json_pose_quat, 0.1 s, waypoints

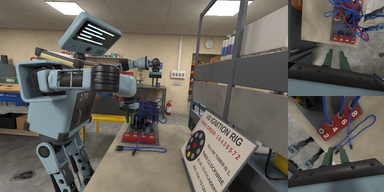R 379 -40 158, 5 10 -99, 92 -40 1, 21. L 516 401 351, -1 -26 -96, -100 7 -1, 21. Base. Camera 512 -855 455, -7 98 -16, 100 8 5
{"right": {"position": [0.379, -0.040, 0.158], "rotation": [0.026, -0.834, -0.548, -0.049], "gripper": 0.021}, "left": {"position": [0.516, 0.401, 0.351], "rotation": [0.094, 0.677, -0.724, 0.094], "gripper": 0.021}, "base": [0.000, 0.000, 0.000]}

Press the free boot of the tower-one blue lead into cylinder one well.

{"right": {"position": [0.391, -0.056, 0.141], "rotation": [-0.035, -0.813, -0.579, 0.040]}, "left": {"position": [0.517, 0.401, 0.350], "rotation": [0.098, 0.676, -0.724, 0.097]}}
